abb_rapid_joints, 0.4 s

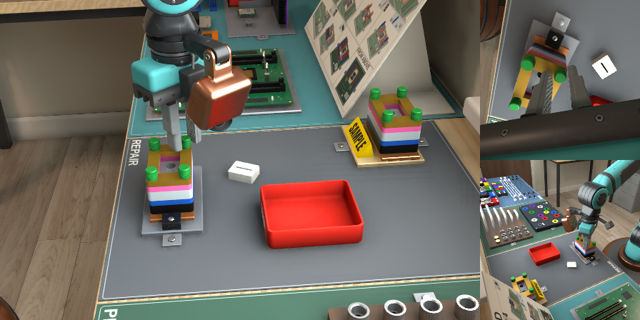R joints -34 -2 115 0 66 63, 517 307 82, 0 0 -100, 48 88 0, 22. Camera 851 -328 506, -31 78 -55, 94 35 -3
MoveAbsJ [-33.9,-1.8,115.4,0.0,66.2,62.9], vmax, fine, tool0;
g_MoveTo 21.8;

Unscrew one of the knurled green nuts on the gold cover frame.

MoveAbsJ [-34.0,-1.8,115.4,-0.1,66.2,122.5], vmax, fine, tool0;
